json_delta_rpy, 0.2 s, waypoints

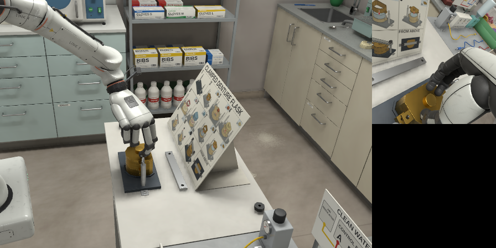R 536 79 100, -1 -1 -100, 36 -93 1, 39, tips 22 35 176, 34 95 178, 8 96 178, -14 57 89, -31 56 80. Base. Camera 225 -909 824, 37 77 -52, 91 -40 6

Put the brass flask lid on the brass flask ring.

{"arm": {"position": {"x": 2.5, "y": -2.4, "z": 17.0}, "rotation": {"roll": -0.3, "pitch": -0.4, "yaw": -2.8}, "grip": 0.30, "thumb": {"thumb_x": 0.2, "thumb_y": -0.2, "thumb_z": 0.6}, "index": {"index_x": 0.0, "index_y": 0.6, "index_z": 0.0}, "middle": {"middle_x": 0.0, "middle_y": 0.2, "middle_z": 0.0}, "ring": {"ring_x": 0.0, "ring_y": 0.6, "ring_z": 3.8}, "little": {"little_x": 0.7, "little_y": 0.2, "little_z": 1.7}}, "base": {"forward": -0.1, "left": -0.2, "turn_left": 0.0}}
